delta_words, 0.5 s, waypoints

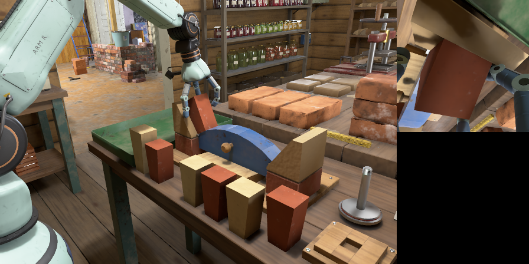R 5 287 968, 21 98 8, 71 -21 67, 81, tips 0 -80 146, 27 14 146, -30 18 147. Base. Camera 454, -2 37 93, 100 4 0

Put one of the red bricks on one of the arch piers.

R left 5 up 37 away 8 tipaway 0 open 3t500500500i502505503m499501500 B500500500
